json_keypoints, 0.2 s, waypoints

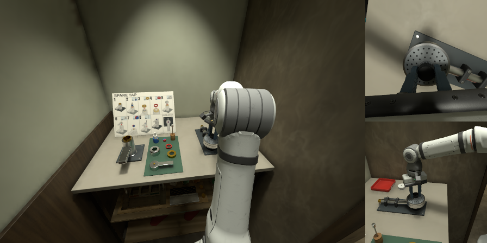R 495 -238 947, -2 1 -100, 97 26 -1, 30. Base. Camera 9 120 1369, 82 -29 -49, -34 -94 0
{"arm": {"points": [497.3, -239.4, 1066.6, 471.0, -244.6, 947.0, 519.6, -231.7, 946.3]}, "base": [0.0, 0.0, 0.000]}

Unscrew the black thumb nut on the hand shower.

{"arm": {"points": [495.9, -240.6, 1067.4, 487.3, -246.5, 947.4, 502.9, -231.7, 947.5]}, "base": [0.1, 0.0, 0.000]}
